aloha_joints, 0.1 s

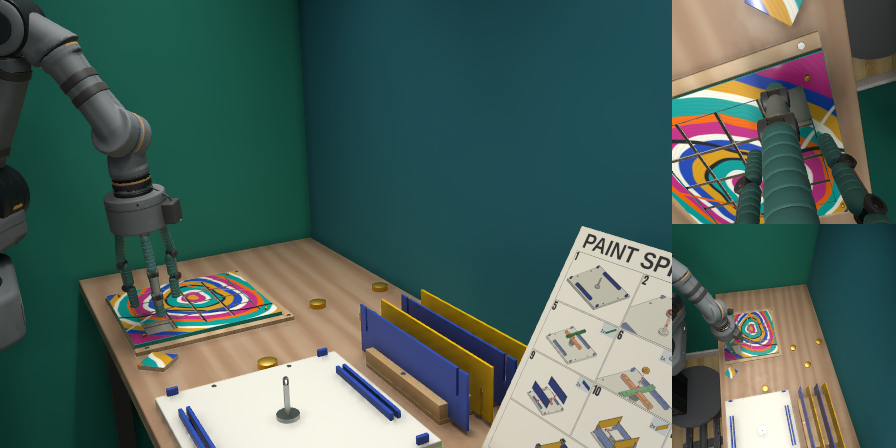R joints -61 94 11 135 0 36 16, 372 16 66, 9 5 -100, -91 -41 -10, 68. Torso joints 682. Base. Camera 138 -1195 522, 42 87 -27, 89 -45 -5
[-1.059, 1.634, 0.193, 2.357, 0.004, 0.635, 0.272, 0.53, 0.682, 0.000, 0.000, 0.000]

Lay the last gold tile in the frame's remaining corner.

[-0.953, 1.725, 0.244, 2.309, 0.011, 0.677, -0.155, 0.53, 0.682, 0.000, 0.000, 0.000]
